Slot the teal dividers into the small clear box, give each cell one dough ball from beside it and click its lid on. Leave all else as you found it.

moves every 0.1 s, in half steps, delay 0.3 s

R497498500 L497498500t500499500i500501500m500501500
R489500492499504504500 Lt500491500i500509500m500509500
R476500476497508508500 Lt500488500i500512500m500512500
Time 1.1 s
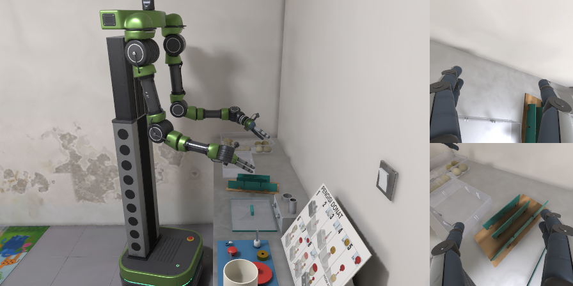C521 R533681647559560554564505424126t500425646i512574647m488574647e433629634 L574668717578560482505466406126t500575645i512426647m488426647e444631748

R458502458494514517500 Lt500489500i500511500m500511500
R442504442492520523500 Lt500489500i500511500m500511500
R432504432490524527500 Lt500489500i500511500m500511500
R426506427490526527500 Lt500489500i500511500m500511500
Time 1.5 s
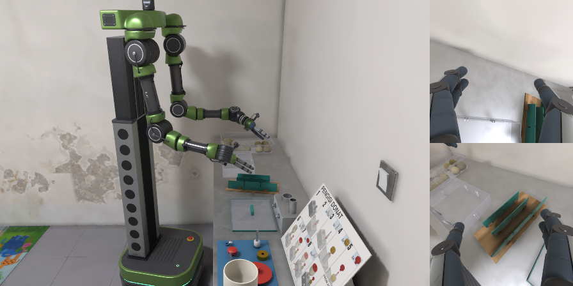C521 R530682644558564550561506421126t500425646i512574647m488574647e430630635 L574668717578560482505466406109t500564646i512438647m488438647e444631748

R428506425489528525500 Lt500489500i500511500m500511500
R428506425487530524500 Lt500489500i500511500m500511500
R428508425487532524500 Lt500489500i500511500m500511500
R428506425487532524500 Lt500489500i500511500m500511500
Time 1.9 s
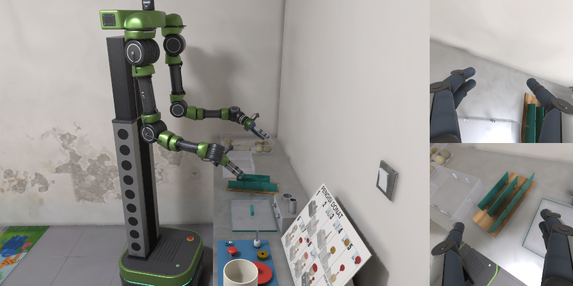C521 R519683632554575538548510413126t500425646i512574647m488574647e422631637 L574668717578560482505466406082t500550646i512451647m488451647e444631748

R428506425486532523500 Lt500489500i500512500m500512500
R426506427486532520500 Lt500488500i500512500m500512500
R428508425484532518500 Lt500488500i500512500m500512500
R428508425484532518500 Lt500487500i500513500m500513500
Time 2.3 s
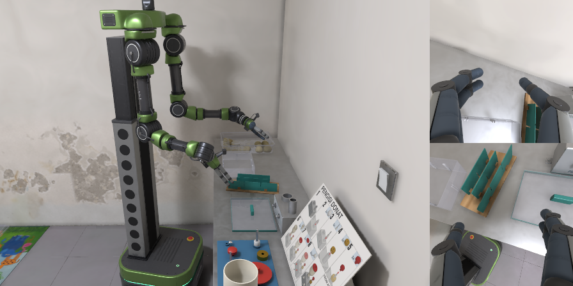C521 R507684619549584523530509405126t500425646i512574647m488574647e416631641 L574668717578560482505466406055t500537646i512464647m488464647e444631748

R428508425484534518500 Lt500495499i500504499m500504499
R428508425484534516500 Lt500485495i500512497m500512497
R428506425483536514500 Lt500496499i500503499m500503499
R426508427482534513500 Lt500488496i500510497m500510497
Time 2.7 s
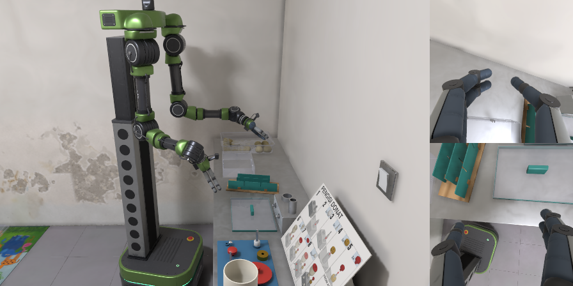C521 R494686606543590507511503401126t500425646i512574647m488574647e412630646 L574668717578560482505466406028t500523646i512478647m488478647e444631748

R426506427482536510500 Lt500503502i500499501m500499501
R426508427482534510500 Lt500496499i500504499m500504499
R428508425480536509500 Lt500506503i500497502m500497502
R429508427480534509500
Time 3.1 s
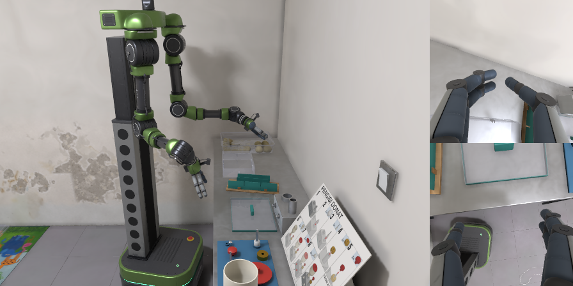C521 R482687593536593490491493401126t500425646i512574647m488574647e410630651 L574668717578560482505466406011t500513643i512485645m488485645e444631748

R436508434480532506500
R446506444483526503500
R459504459487520501500
R470502473492514503500
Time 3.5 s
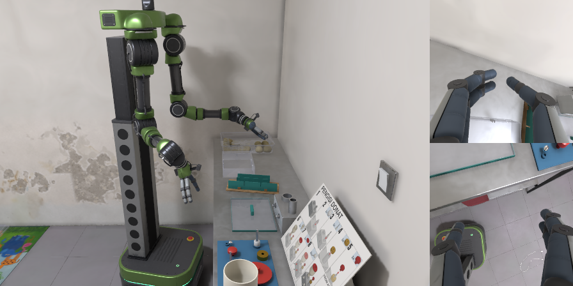C521 R470689580528592474472482406126t500425646i512574647m488574647e410629654 L574668717578560482505466406019t500519646i512483646m488483646e444631748

R483502486
R490500493497504500500
R494500497
hold
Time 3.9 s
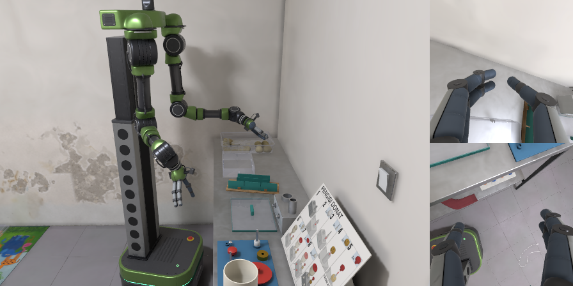C521 R465689574524591466463476410126t500425646i512574647m488574647e411629656 L574668717578560482505466406019t500519646i512483646m488483646e444631748

hold
hold
hold
hold
R497498500 L497498503
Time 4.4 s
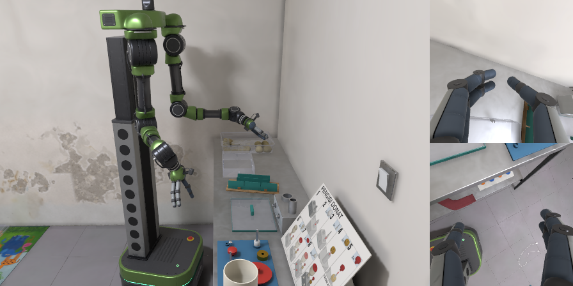C521 R464689573525591465462476410126t500425646i512574647m488574647e411629656 L574668717578560482505466406019t500519646i512483646m488483646e444631748

hold
hold
L497498500
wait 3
B501497500
B503488500
B506475500
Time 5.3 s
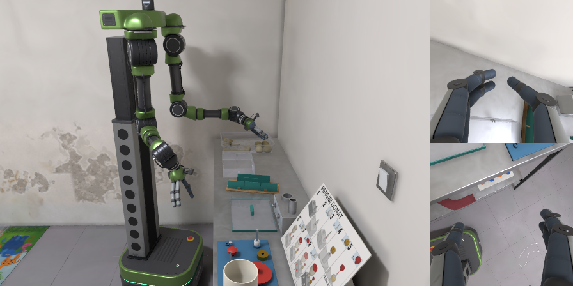C521 R464689573525591465462476410126t500425646i512574647m488574647e411629656 L574668717578560482505466406019t500519646i512483646m488483646e444631748

B509462500
R497506489 B511451500
B513443500
B514439500
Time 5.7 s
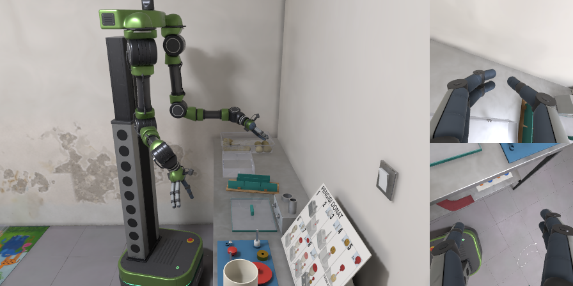C521 R464689566525590465462475411126t500425646i512574647m488574647e411629647 L574668710578560481505465406019t500519646i512482647m488482647e444631739

B515437500
B514438500
B513442500
B512449500
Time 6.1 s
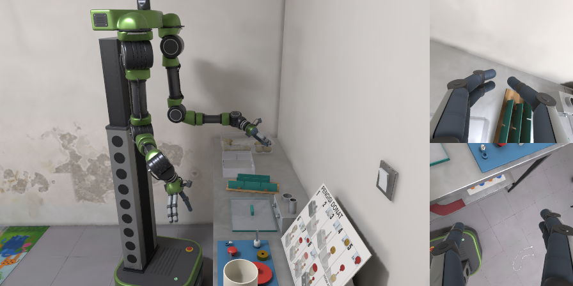C521 R464690539525591466462476410126t500425646i512574647m488574647e411629622 L574668683578560482505466406019t500519646i512482647m488482647e444631713

B510457499
B507468499
B504480500
hold
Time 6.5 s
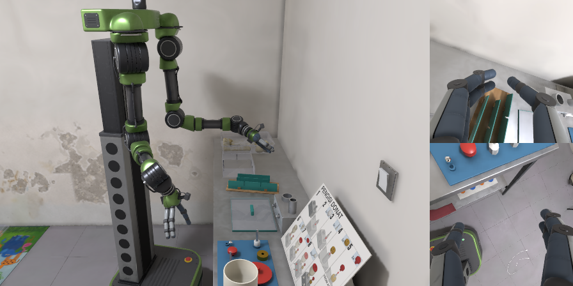C521 R464690516525591466462476410126t500425646i512574647m488574647e411629600 L574668660578560482505466406019t500519646i512482647m488482647e444631691

hold
hold
hold
hold
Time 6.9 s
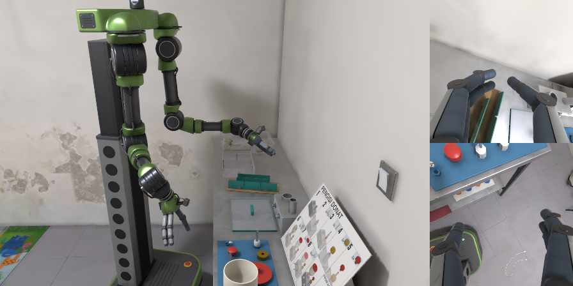C521 R464690511525591466462476410126t500425646i512574647m488574647e411629595 L573668655578560482505466406019t500519646i512482647m488482647e444631686

hold
hold
hold
hold
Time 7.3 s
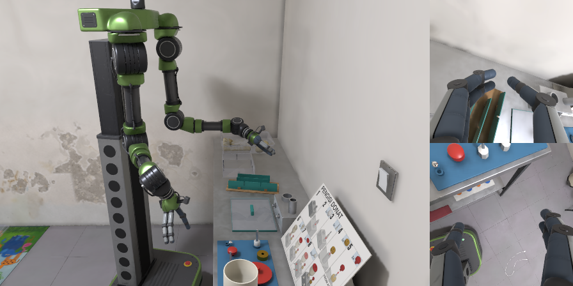C521 R464689512524591465462476411126t500425646i512574647m488574647e411629595 L574668656578560482505466406019t500519646i512482647m488482647e444631686

hold
hold
hold
L492506494506502506500
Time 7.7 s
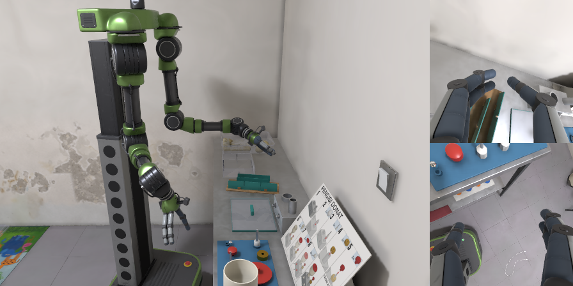C521 R464689512525591465462476411126t500425646i512574647m488574647e411629595 L574668656578560482505466406019t500519646i512482647m488482647e444631686

L484516487513504513500
L475528480520508523500
L469536477524512527500
L466540475526514531500
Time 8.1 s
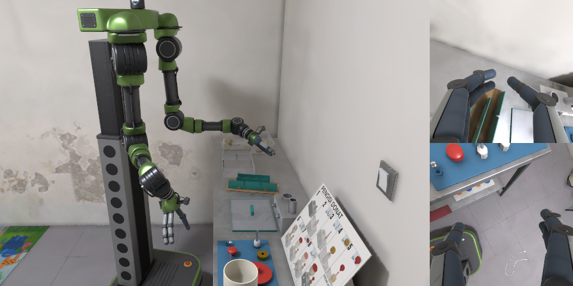C521 R464689511524591465462476410126t500425646i512574647m488574647e411629595 L573669655576563483505468405019t500519646i512482647m488482647e444631686

L466542475527514532500
L466542472527514535500
L465544473527514535500
L465544473526516537500
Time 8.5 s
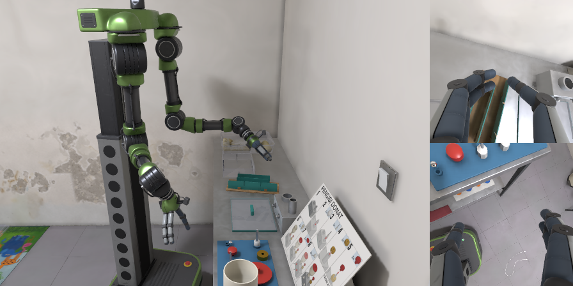C521 R464689512525591465462476411126t500425646i512574647m488574647e411629595 L567676651563577488502483402019t500519646i512482647m488482647e446631685

L465544473524518535500
L466544475521518535500
L466544475521516535500
L467540476518514530500
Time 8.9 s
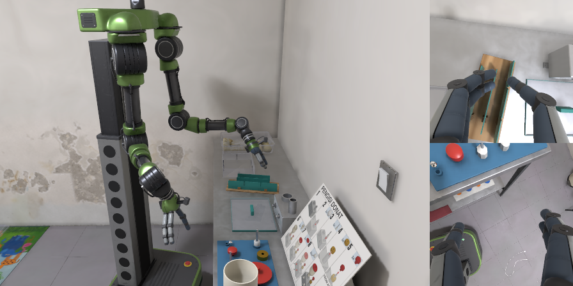C521 R464689511525591465462476410126t500425646i512574647m488574647e411629595 L561684646545589496495498400019t500519646i512482647m488482647e453630684

L472536477514512525500
L476530482510510518500
L482522487506506511500
L486516492
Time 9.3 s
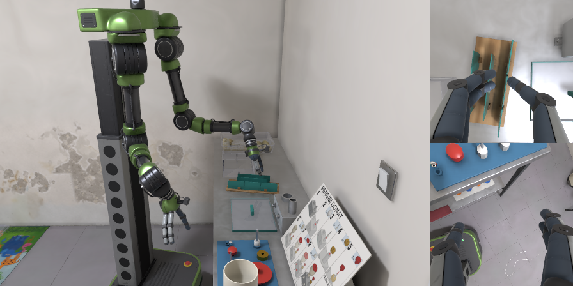C521 R464689511524591465462476411126t500425646i512574647m488574647e411629595 L556692642528596503486507401019t500519646i512482647m488482647e459629681

L490510496
L496504499
hold
hold
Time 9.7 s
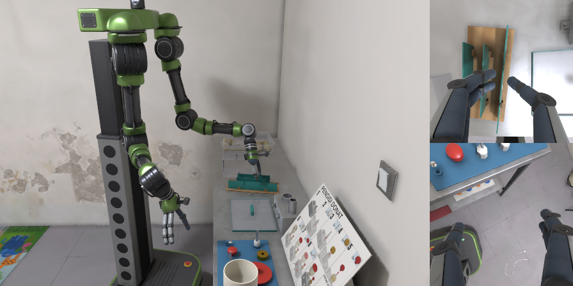C521 R464689511525591465462476410126t500425646i512574647m488574647e411629595 L553695640524597505483509402019t500519646i512482647m488482647e461629680

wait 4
L496518501
L496538501
L496550501500502500500
L499546501
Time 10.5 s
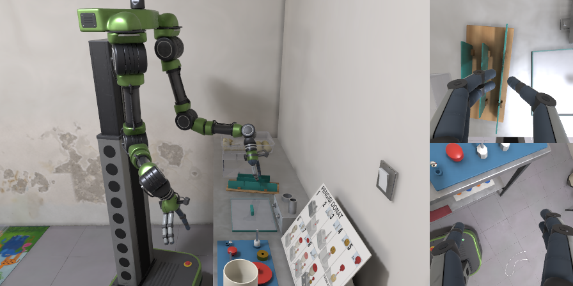C521 R464689511525591465462476410126t500425646i512574647m488574647e411629595 L553696640524597505483509402019t500519646i512482647m488482647e461629680

L499534501
L499524501
L499514501
L499508501
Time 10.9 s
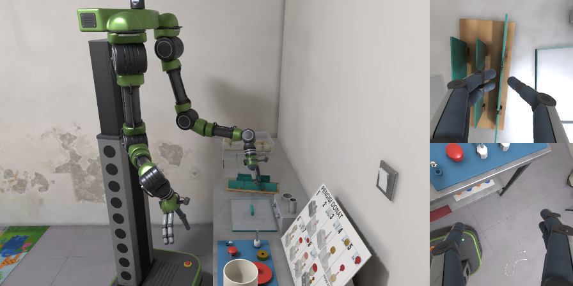C521 R464689511525591465462476410126t500425646i512574647m488574647e411629595 L553704640524597504482509402019t500519646i512482647m488482647e462628680

hold
hold
L497500500
hold
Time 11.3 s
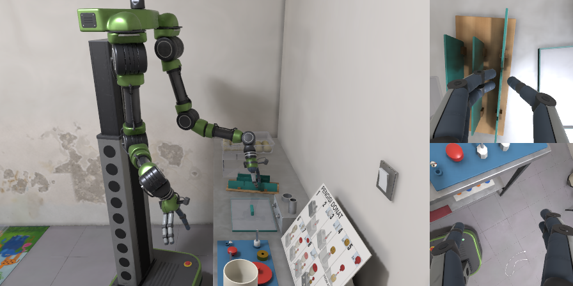C521 R464689511525591465462476410126t500425646i512574647m488574647e411629595 L553706640524597504482509402019t500519646i512482647m488482647e463628680

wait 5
Lt500494500i500505500m500505500
hold
Lt500494500i500505500m500505500
Lt500494500i500505500m500505500
Lt500494500i500505500m500505500
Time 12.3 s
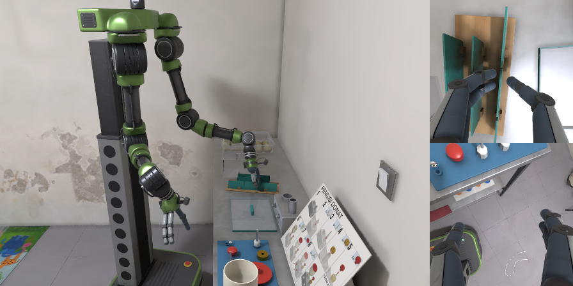C521 R464689511525591465462476410126t500425646i512574647m488574647e411629595 L553706640524597504482509402012t500515646i512486647m488486647e463628680

Lt500494500i500505500m500505500
Lt500495500i500505500m500505500
Lt500498499i500501499m500501499
Lt500490495i500507497m500507497
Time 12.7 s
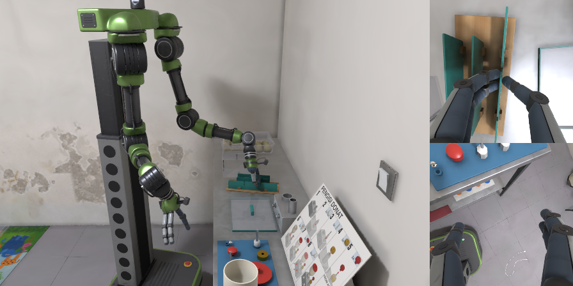C521 R464689511525591465462476410126t500425646i512574647m488574647e411629595 L553706640524597504482509402001t500509646i512490647m488491647e463628680

Lt500482489i500514493m500513493
Lt500477486i500518491m500518491
Lt500479487i500518491
L499498501t500480488
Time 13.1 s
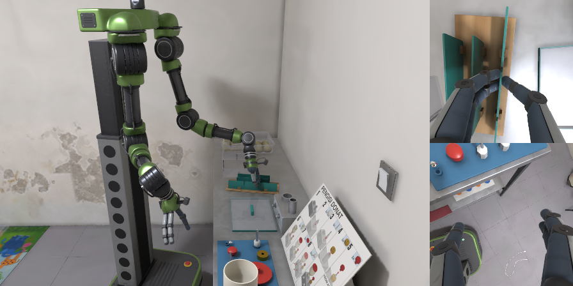C521 R464689511525591465462476410126t500425646i512574647m488574647e411629595 L553706640524597504482509402000t500506645i512491647m488492646e463628680

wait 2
L499474501
L497448503
L497412508500498500500
L493396518500496500500
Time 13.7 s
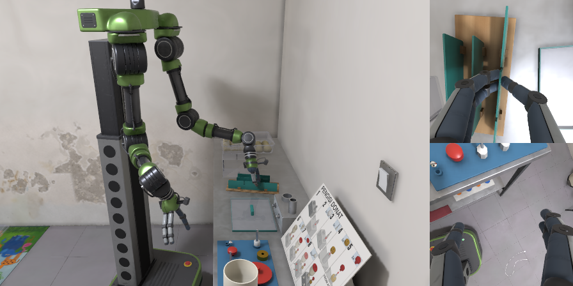C521 R464689511525591465462476411126t500425646i512574647m488574647e411629595 L553706640524597504482509402000t500506644i512492646m488492646e463628680

L489404537500484500500
L483432554500472500500
L480464565501462501500
L480484568501456501500
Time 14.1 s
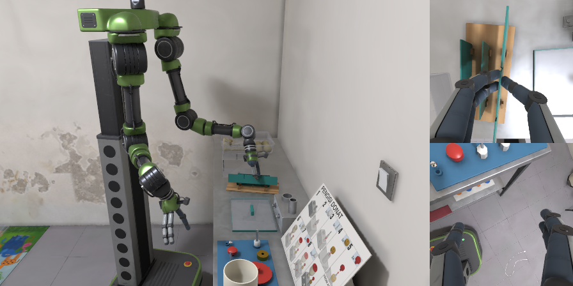C521 R464689511525591465462476410126t500425646i512574647m488574647e411629595 L553692642524597505483509402000t500506644i512492646m488492646e459629681

L480496568500456500500
L480498568500456500500
L479500567500456500500
L480498568501456499500
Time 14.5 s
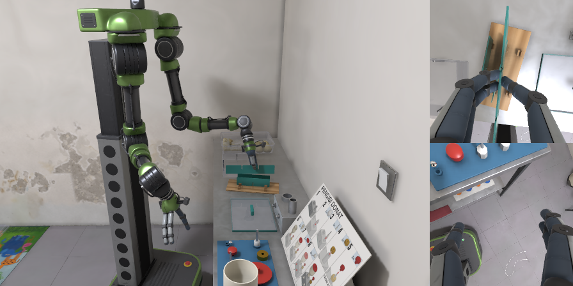C521 R464689512525591465462476410126t500425646i512574647m488574647e411629595 L549686652522597510505509401000t500506644i512492646m488492646e451630684

L479500567503456500500
L480498568503456500500
L480498568500456500500
L480498568500456500500
